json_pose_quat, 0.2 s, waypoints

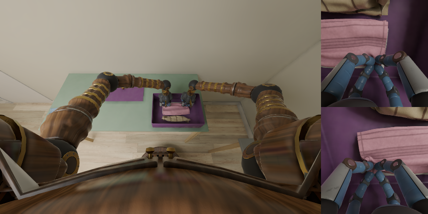R 628 -251 845, -4 4 -100, 71 71 0, 13, tips 0 -18 177, 14 -1 175, -1 15 175, -14 1 175. L 628 -51 845, -4 -3 -100, -71 71 0, 10, tips 0 16 175, 11 -1 173, 1 -13 174, -12 -2 173. Base. Head 0 62. Camera 103 -2 1785, 46 0 -89, 0 -100 0
{"right": {"position": [0.628, -0.251, 0.845], "rotation": [0.025, -0.382, -0.924, -0.010], "gripper": 0.013, "thumb": [0.000, -0.018, 0.177], "index": [0.014, -0.001, 0.175], "middle": [-0.001, 0.015, 0.175], "ring": [-0.014, 0.001, 0.175]}, "left": {"position": [0.628, -0.051, 0.845], "rotation": [0.023, 0.381, -0.924, 0.008], "gripper": 0.010, "thumb": [0.000, 0.016, 0.175], "index": [0.011, -0.001, 0.173], "middle": [0.001, -0.013, 0.174], "ring": [-0.012, -0.002, 0.173]}, "base": [0.000, 0.000, 0.000], "head": [0.000, 1.083]}

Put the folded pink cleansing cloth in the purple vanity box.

{"right": {"position": [0.628, -0.251, 0.844], "rotation": [0.019, -0.382, -0.924, -0.013], "gripper": 0.027, "thumb": [0.000, -0.027, 0.179], "index": [0.027, 0.000, 0.178], "middle": [0.000, 0.027, 0.178], "ring": [-0.027, 0.000, 0.179]}, "left": {"rotation": [0.015, 0.381, -0.924, 0.010], "gripper": 0.028, "thumb": [0.000, 0.027, 0.178], "index": [0.027, 0.000, 0.178], "middle": [0.000, -0.027, 0.178], "ring": [-0.027, 0.000, 0.178]}, "head": [0.002, 1.083]}
